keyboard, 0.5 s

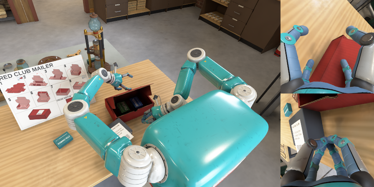R 81 775 563, -71 70 1, 65 66 -37, 0, tips 0 -5 124, 9 0 124, 0 6 124, -8 0 124. L -33 746 820, 62 62 49, 59 -77 23, 94, tips 0 53 123, 53 0 123, 0 -54 123, -53 0 123. Base. Camera 861, 5 71 70, 100 -8 0

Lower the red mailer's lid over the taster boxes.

R> a15 r40 w25 L> d8 f5 s17 i13 e13 j10 ring -1 0 0
